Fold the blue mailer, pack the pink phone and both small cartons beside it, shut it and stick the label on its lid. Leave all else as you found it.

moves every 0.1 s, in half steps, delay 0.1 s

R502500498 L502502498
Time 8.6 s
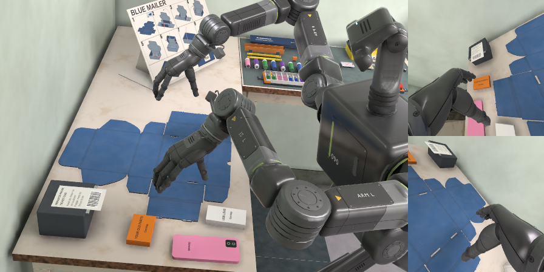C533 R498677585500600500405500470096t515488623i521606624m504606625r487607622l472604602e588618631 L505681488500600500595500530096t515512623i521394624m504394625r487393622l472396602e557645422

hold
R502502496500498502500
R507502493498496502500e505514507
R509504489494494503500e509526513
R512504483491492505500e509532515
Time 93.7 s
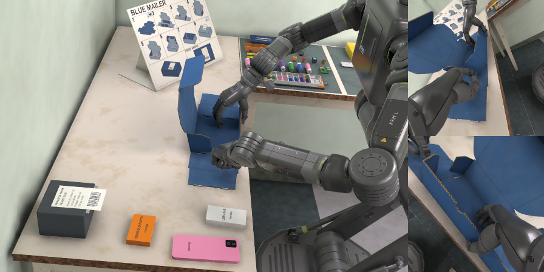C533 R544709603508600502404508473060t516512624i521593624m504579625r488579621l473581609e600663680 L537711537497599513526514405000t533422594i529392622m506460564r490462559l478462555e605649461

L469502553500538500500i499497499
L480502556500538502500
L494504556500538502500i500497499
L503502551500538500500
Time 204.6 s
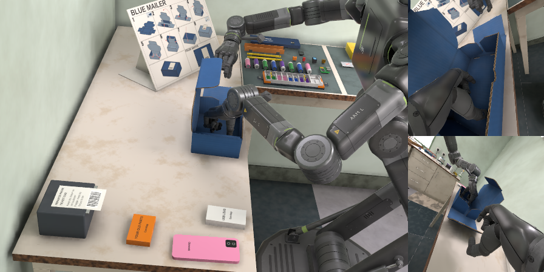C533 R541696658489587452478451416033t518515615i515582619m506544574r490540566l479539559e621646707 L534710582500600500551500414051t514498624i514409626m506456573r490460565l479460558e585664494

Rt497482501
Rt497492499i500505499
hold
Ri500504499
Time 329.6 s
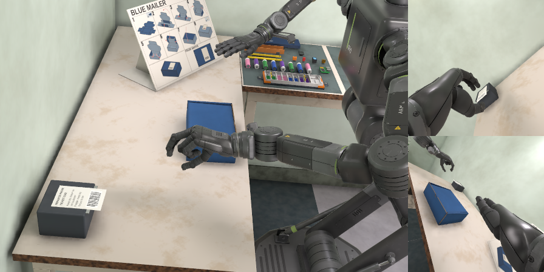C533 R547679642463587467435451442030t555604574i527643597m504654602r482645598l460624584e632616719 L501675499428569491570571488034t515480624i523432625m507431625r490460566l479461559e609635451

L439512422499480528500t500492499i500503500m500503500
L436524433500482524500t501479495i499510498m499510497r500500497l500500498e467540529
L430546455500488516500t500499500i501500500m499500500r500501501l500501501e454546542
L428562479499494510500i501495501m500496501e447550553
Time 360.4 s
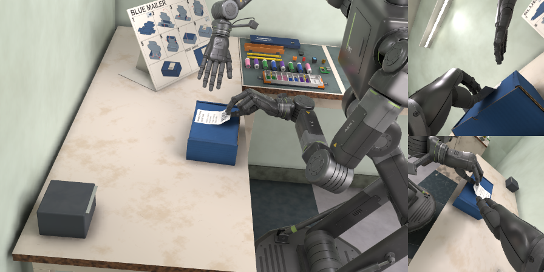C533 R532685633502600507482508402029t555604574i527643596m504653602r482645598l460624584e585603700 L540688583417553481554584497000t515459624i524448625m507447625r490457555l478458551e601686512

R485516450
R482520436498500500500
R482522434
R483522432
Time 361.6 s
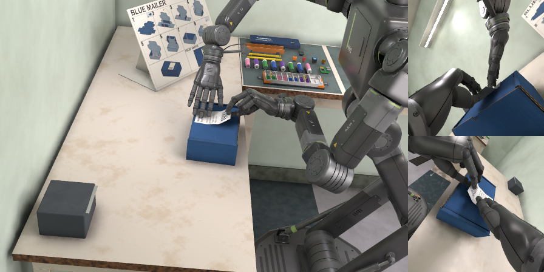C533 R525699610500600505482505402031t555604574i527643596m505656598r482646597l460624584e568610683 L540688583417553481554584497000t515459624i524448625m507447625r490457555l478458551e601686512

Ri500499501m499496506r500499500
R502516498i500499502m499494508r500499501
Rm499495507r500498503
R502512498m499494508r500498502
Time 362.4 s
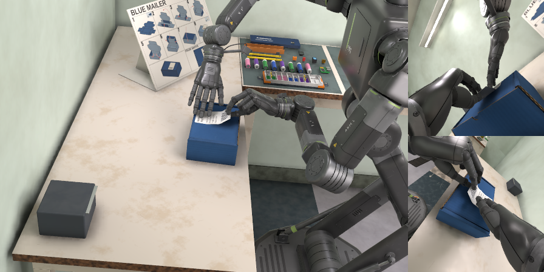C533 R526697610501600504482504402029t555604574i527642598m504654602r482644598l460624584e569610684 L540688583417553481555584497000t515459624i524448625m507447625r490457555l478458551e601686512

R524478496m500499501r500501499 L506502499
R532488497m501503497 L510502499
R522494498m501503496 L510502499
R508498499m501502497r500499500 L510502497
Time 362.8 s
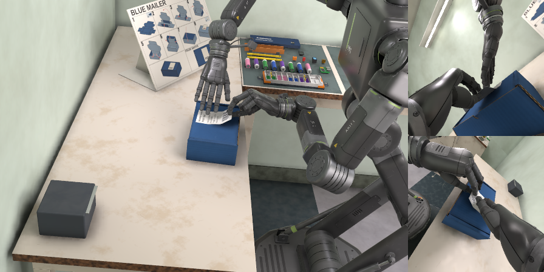C533 R531693610501600506482506402029t555604574i527644597m504652604r482642601l460624584e570604685 L541688583417553481555584497000t515459624i524448625m507447625r490457555l478458551e602686512

Rr500503496
hold
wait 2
L502502500
L502500500
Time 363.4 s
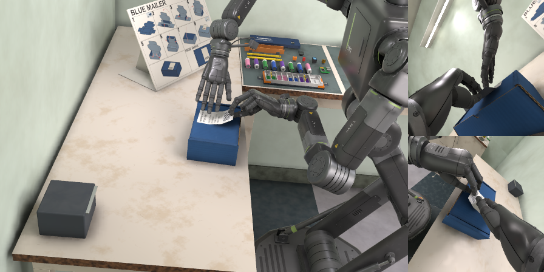C533 R531693610501600506482507402030t555604574i527644597m504653602r483642601l460624584e570603685 L542689583417553481555584497000t515459624i524448625m507447625r490457555l478458551e602687512

Rr500499500
Rr500503496 L502500500
hold
hold
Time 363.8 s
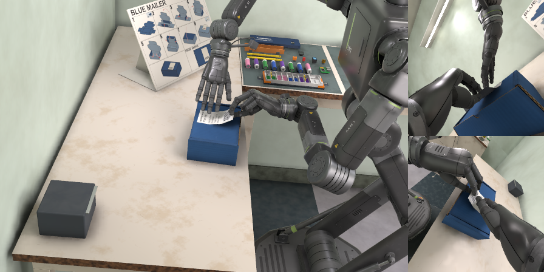C533 R531693610501600506482507402030t555604574i527644597m504653602r483640603l460624584e570603685 L542688583417553481555584497000t515459624i524448625m507447625r490457555l478458551e602687512

R514514497 L498504500
R524526496 L496506500
R520530498 L496504500
R510530499
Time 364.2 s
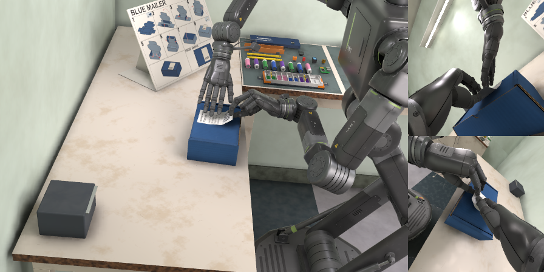C533 R534695610501600506482507402030t555604574i527644597m504653602r483642601l460624584e570604685 L542689583417553481555584497000t515459624i524448625m507447625r490457555l478458551e602687512

R504532498
R504534500
R504530500t503499500r499502497 Lt502488496i498505498m499505498
Lt502487495
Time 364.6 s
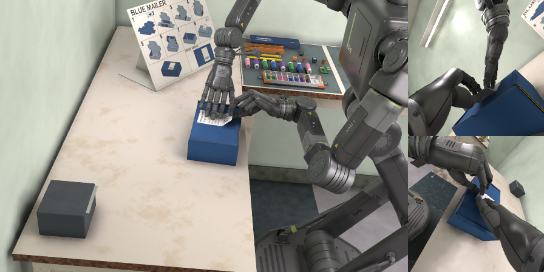C533 R534699609499600503481503402031t555604574i527644596m505657598r483644598l460624584e570607686 L542689583418553481555584497000t515460624i524449625m507447625r490457555l478458551e602687512

Lt502486495
Rt499500501i500499502m499496505r498500498 Li499506498m500506497
Rt496501501i500498502m499496506r498500498 Lt502490497i499504499m500504498
Rt496502501i500498502m499495506r498500498 Lt500497499i500501499m500502499
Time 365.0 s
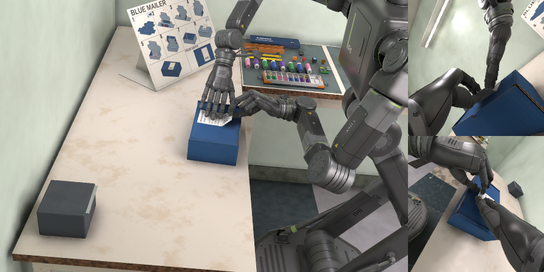C533 R535700610499600501481501402033t557603574i527645595m505657597r483645597l460624584e571608687 L542689583417553481555584497000t515459624i523449625m506447625r490457555l478458551e602687512

Rt499501500i500499500m499494508r498499498 Lt500501500i500499500m499499500
Rt499501500i500498502m499492509r498500497 Lt500501500i500498500m500498500
Rt501500500m499491510 Lt500501500i500497500m500497500
Rt502499500m499490511r499498500 Lt500501499i500497500m500497500
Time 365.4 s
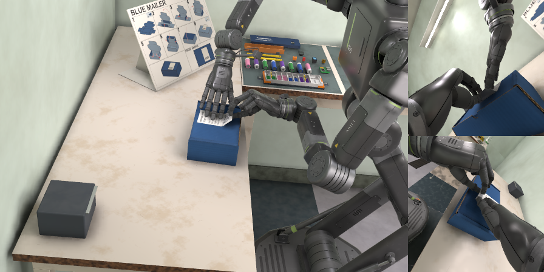C533 R535700609499600501481501402032t554604575i526644595m504658597r482646595l460624584e571609687 L542689583417553481554584497000t514462625i523448625m506446625r490457555l478458551e602687512

Ri501497503r500499501 Lt500505499i500494500m500494500r500501501l500501501
Rt501500499i501497504r501498504 Lt501509499i500491501m500491500r500501502
Lt501509499i500492501m500493500r500501505l501502505
Ri500497504m500490511r501500502 Lt501507499r500501504l500501504
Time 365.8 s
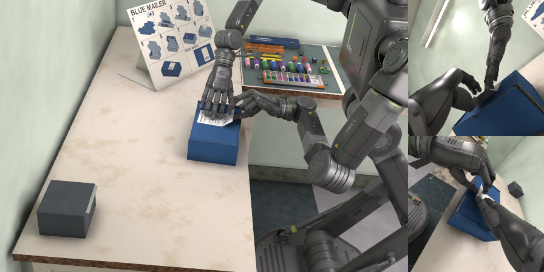C533 R535700609499600501481501402031t556604575i527643596m504657597r481645595l460624584e571609687 L542689583417553481554584497012t514468624i523442625m506440625r490458556l478459551e602687512

Ri500498503m500490512r501500502 Lt501504500i501498500r500501507l501501506
Rr501501500 Lt501501500
Ri501499501m499489512r501499502 Lt501499500i500499500r500501505l501501504
Ri500495505m499487514r501500500 Lt501498500i500499500
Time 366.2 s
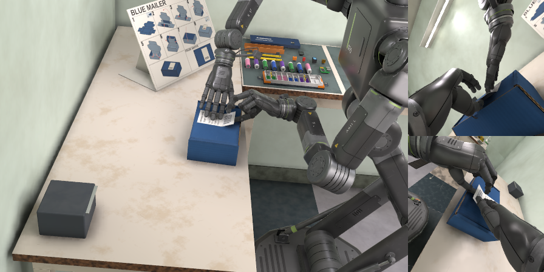C533 R535700609499600501481501402031t556604574i527643597m505657598r482646596l460624584e571609687 L542689583417553481554584497024t515475624i524437625m506436625r490459564l479461558e602687512

Ri500496504m499486514 Lt501497500
Ri500498501r500499501 L508500499e498500502
Ri500499500m499486514r500499501 L518498498t501497501e502502500
Rm499486514 L528498497e508504499
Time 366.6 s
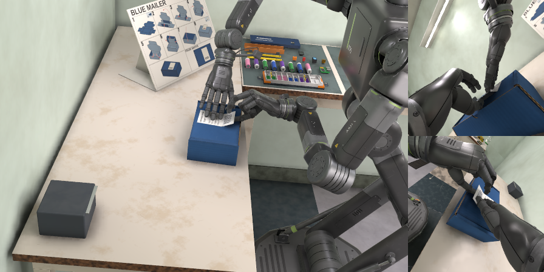C533 R534700609499600500481500402029t556604574i527642599m504655600r483645598l460624584e571609687 L542689583417553480554584497023t516474624i524436625m506436625r490460566l479461560e602687512

Ri500499501r500500499 L538498498t499496500e516506500
Ri500498502m496485515r498500499 L540498498
Ri499499502m495485515 L543496496e532512499
R499520506515502493500m494485515r497500498 L537500492t499500499e545516496
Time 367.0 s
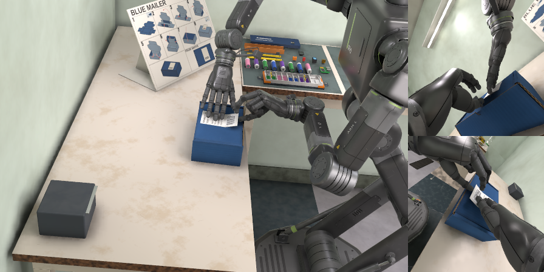C533 R535700608498600500483500401029t556604574i527642598m509655600r484644598l460624584e571609687 L549688583417553481554584497020t516470625i524436625m506436625r490460566l479461560e604688512

Ri500500501m494484516 L537500488500498500500e543514492
Ri500501499m493484516r497500498 L540496480e544510484
Rm493483516r497500497 L539494472e549508475
Rm492483516r497501496 L537494470e543504472
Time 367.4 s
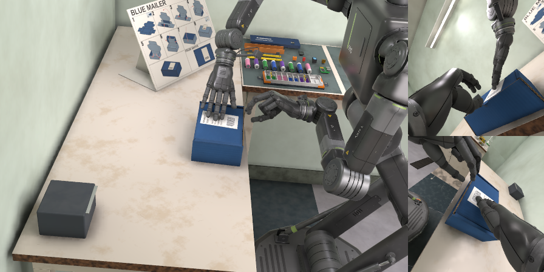C533 R535700609498600501483501401030t556604574i527642598m508655600r483644599l460624584e571609687 L558687580417553480554584497020t515470624i524436625m506436625r490460566l479461560e613690510

Ri500501499m492482517r498502495 L533496471e527500475
Rm491482517r500501498 L520498484
Rm491481517r502498503
Rr502498504
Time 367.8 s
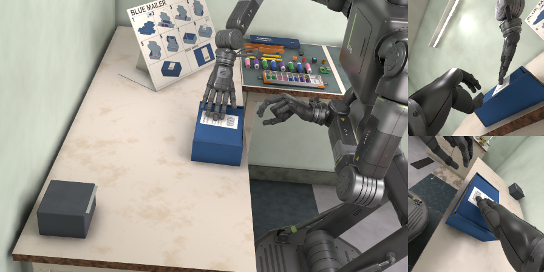C533 R535700609498600501483501401030t556604574i527644597m506655600r480646594l460624584e571609687 L565686575417553480554584497020t515470624i524436625m506436625r490460566l479461560e620691505

Rm491480518r501498504 L496504500
Rm491480518r500500501
hold
Rm491479518 L496504500
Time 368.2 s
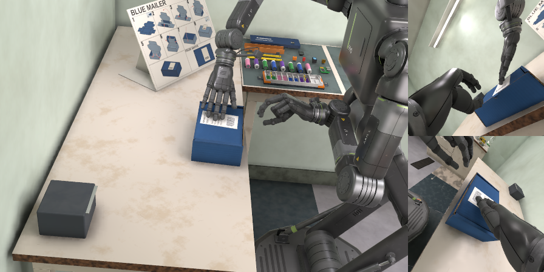C533 R535700608498600501484501401030t556604574i527644597m506655600r482645598l460624584e571609687 L565686575417553480554584497020t515470624i524436625m506436625r490460566l479461560e620691505

Rm491479519r501500500 L494504499
Rm491478519 L494504499
hold
Rm491478519
hold
R497514506m491477519 L489502493
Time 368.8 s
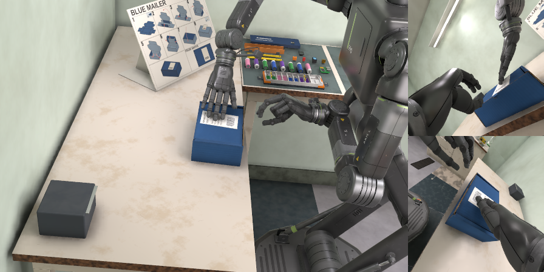C533 R535700608498600501484500401030t556604574i527644597m505655600r483645597l460624584e571609687 L564686575417553480554584497020t515470624i524436625m506436625r490460566l479461560e620691505

R502498504 L472498479500502500500
R508484503515502493500m491477519 L455494467
R520480502m495480515 L446492460500502498500
R532484499m498483512 L442494458500502500500
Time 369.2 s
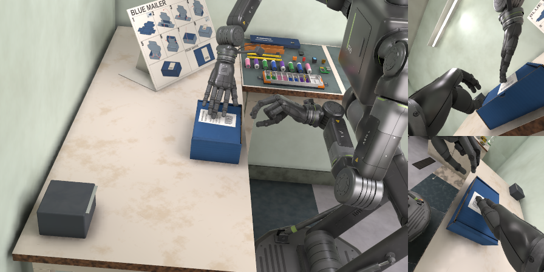C533 R537696608500600503484503401024t556604574i527644597m495643611r483645598l460624584e571605686 L558685570417553481554584497020t515470624i524436625m506436625r490460566l479461560e618689500

R542494498506500497500m501489508e498454484 L439498464500502500500e470474459
R549502497m503495504e496458481 L439504468e469476469
R549506497m505500501e496464483 L440510472e474480475
R542512498m505501500e495482487 L450516479e482486482
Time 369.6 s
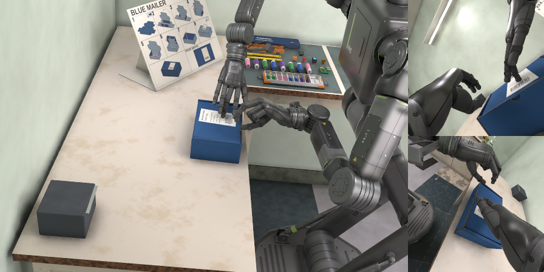C533 R545694608500600505483505402019t556604574i527644597m493633618r483645598l460624584e571597685 L544685562417553482555584496020t515470624i524436625m506436625r490460566l479461560e611684492

R528524499m506503499e493504491 L471524489
R516532500m507504498e492526497 L490532497
R510540501m508504498e492538501 L500534500
R506540501m508502499e490538497 L500528498
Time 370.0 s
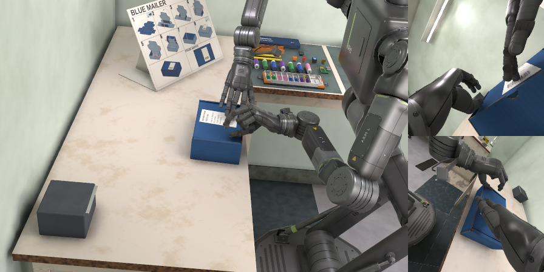C533 R550697607499600503483503402025t556604574i527644597m496645610r483645598l460624584e571596685 L539690560417553482554584496020t515470624i524436625m506436625r490460566l479461560e609682490

R506530501m508501500e491520493 L500518498
Rm508501500 Lt501505502
Rm510500500 Lt502508503
R502514498m511498502 Lt502509503
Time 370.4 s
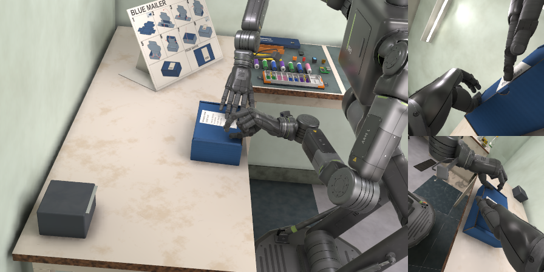C533 R550700608499600502482502402030t556604574i527644597m499655601r483645598l460624584e572602687 L539691560417553482554584496013t514464623i524436625m506436625r490460566l479461560e610683490

R498514500m511496504 Lt502511503
R484512500m511495506r499500500e492514495 Lt502512503
R472510503m509495506e496528502 Lt502514502
R465510505m505494507r498499501 Lt502514502
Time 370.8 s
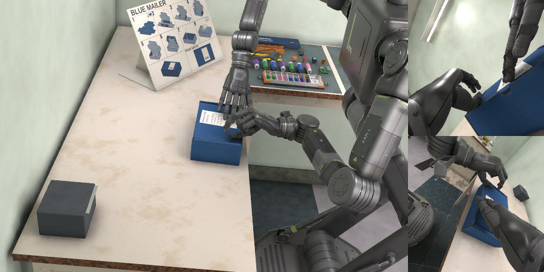C533 R548700608500600503483503402031t556604574i527644597m510656598r483646596l460624584e572604687 L539691560417553482554584496014t515465624i524436625m506436625r490460566l479461560e610683490

R461510504m502494507 L498512500t502515502
R459510504i499500499m497493508r499498502 Lt502516503
R459510504m495493509 Lt502517503
R457510506i498500500m492492510r498498503 Lt502518503
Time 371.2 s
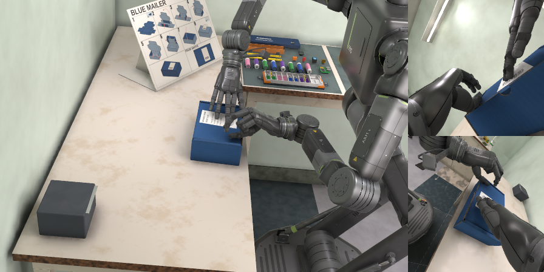C533 R541700608500600503485503401031t556604574i528644596m518656597r483646596l460624584e572609688 L539691560417553482554584496015t515465623i524436625m506436625r490460566l479461560e610683490

R457510508i498500501m491492510 Lt502519503
R459510508i498499501m490491511 Lt502520503
R463510506i498499501m489491511 Lt502521503
R477512506i499500500m489491511r498497503 Lt502522503
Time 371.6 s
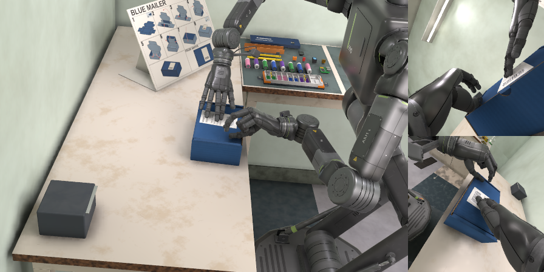C533 R533699608500600503485503401030t556604574i527643597m515656598r482646597l460624584e571612687 L539691560417552482554584496015t515466624i524436625m506436625r490460566l479461560e610683490

Rm489490512
Ri501500500m488489512 Lt502523502
Rm487488513 Lt502523502
Rm487488513e488482483 Lt502524502
Rm486487513r500498502e481466472 Lt502524502
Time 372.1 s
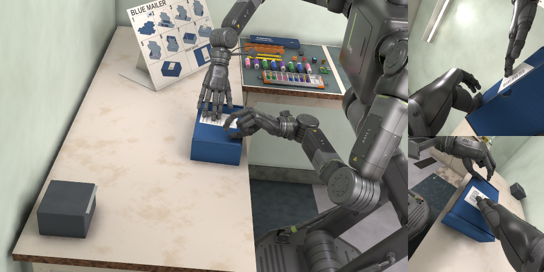C533 R532699608500600503486503401030t556604574i527643597m512655599r481645597l460624584e571613687 L539691560417552482554584496017t515467624i524436625m506436625r490460566l479461560e610683490

Re477452466 Lt502524502
Rm486486514e478450462 Lt502524502e502504500
Rm485486513e478448458 Lt502525502
Rm485486514e478450456 Lt502526502
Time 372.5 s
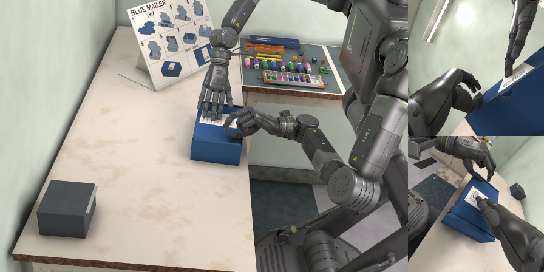C533 R532699608500600503486503401030t556604574i527643597m509655600r481644598l460624584e569607683 L539690560417552482553584497017t515468624i524436625m506436625r490460566l479461560e610682490

Rm486485514r501499502e478456454
R491514507m487484514 Lt502527502
Rm489485513r501499501
Rm490485514r501498502 Lt502527502
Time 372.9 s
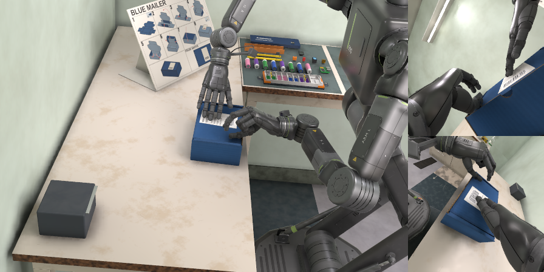C533 R532699608499600503486502401030t556604574i527643597m502655600r482644599l460624584e567601679 L539690560417552482553584497018t515469624i524436625m506436625r490460566l479461560e610683490

Rm491484514
Rm492484515r500499500 Lt502527502
R495512508m492483515r500500499 L502516500t502531501i500497500m500497500
R495492510 L498494496t502538500i500492500m500491500
R495464514m493483515e508464501 L495468489t502546497i500486500m500486500
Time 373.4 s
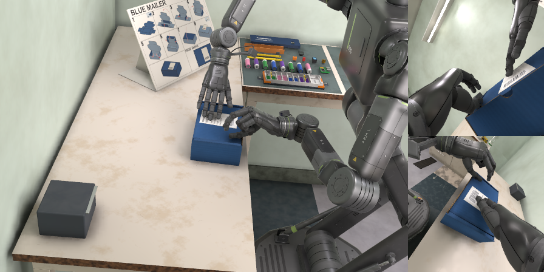C533 R532699608499600503486502401030t556604574i527643597m502654601r482644598l460624584e567601679 L539690560417552482553584497019t515469624i524435625m506435625r490460566l479461560e610683490

R502442524m494486511r500501500e525466527 L493452471t502547493i500483500m500483500
R510428539m502497503r500501500e543480553 L493446449t500541490i500482500m500483500
R516426558m506509493e563498577 L492454423t500531489i500483500m500483500
R521434574m507512490e574516584 L489464406t499507498i500488500m500487500
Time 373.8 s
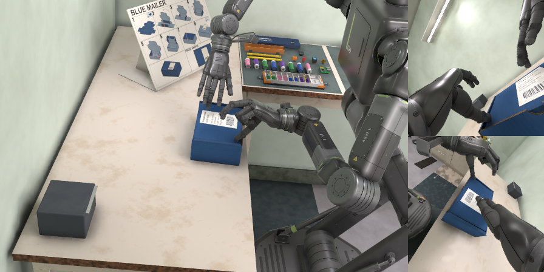C533 R532687614501600506484506401022t556604574i527643597m494638615r482645597l460624584e573596686 L537680554417553482555584496084t519516621i524416626m506417625r490460566l479461560e608679484

R524440585m507510491e581516578 L488470396t497488505
R524444585m505507493e578508564 L490472397t496477508
R519452572e566500547 L490472397t497481506
R515462556 L488472398t498488503
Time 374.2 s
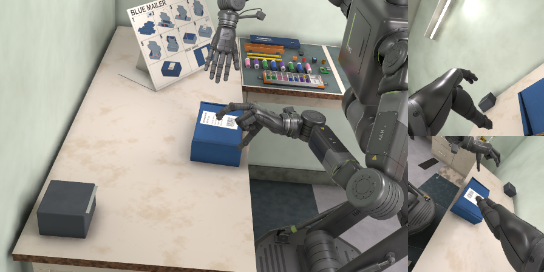C533 R537674631501600507484507402028t556604574i527643597m503651604r482645598l460624584e589598703 L535673533417553482555584496095t517514622i524405626m506404625r490460566l479461560e613664465

R509480531 L488478414t499495501
L493484433
L496494461
R500502500
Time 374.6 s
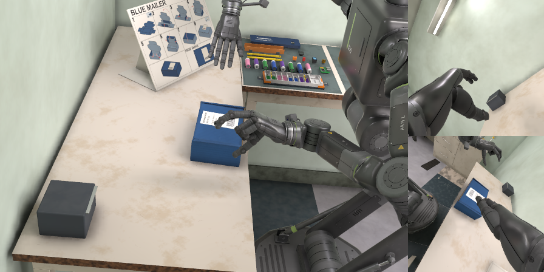C533 R539668639501600507484507402029t556604574i527643597m504653602r482645598l460624584e596598707 L533668515417553482555584496084t515503625i524405626m506404625r490460566l479461560e620647452

hold
hold
hold
L500502500
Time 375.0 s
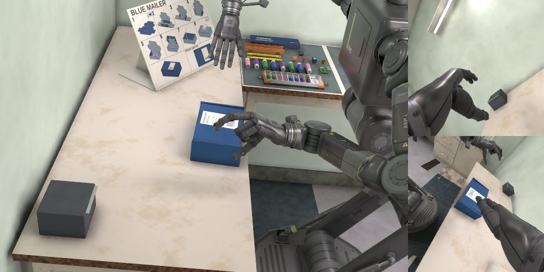C533 R539668639501600507484507402029t556604574i527643597m504653602r482645598l460624584e596598707 L533667513417553482555584496084t515503625i524405626m506404625r490460566l479461560e621645451

R498502500 L502500500
hold
L502502500
R500504500
hold
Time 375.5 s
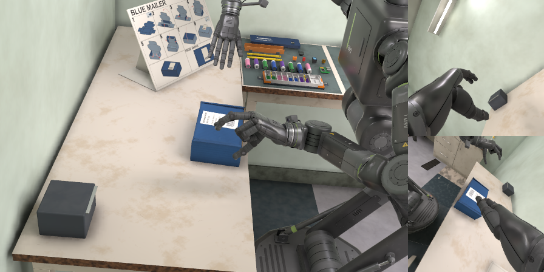C533 R539668639501600507484507402029t556604574i527643597m504653602r482645598l460624584e596598707 L533667513417553482555584496084t515503625i524405626m506404625r490460566l479461560e621645451

hold
hold
hold
hold
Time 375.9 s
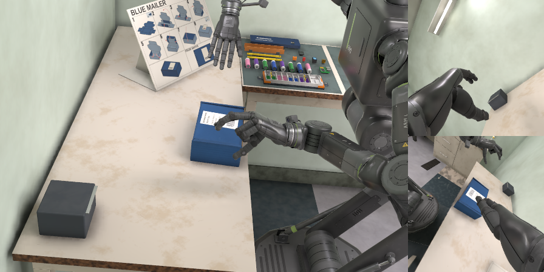C533 R539668639501600507484507402029t556604574i527643597m504653602r482645598l460624584e596598707 L533667513417553482555584496084t515503625i524405626m506404625r490460566l479461560e621645451

hold
hold
hold
hold
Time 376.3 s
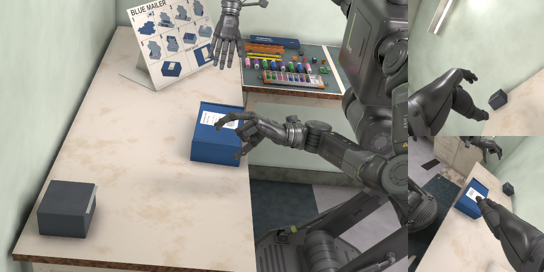C533 R539668639501600507484507402029t556604574i527643597m504653602r482645598l460624584e596598707 L533667513417553482555584496084t515503625i524405626m506404625r490460566l479461560e621645451

done
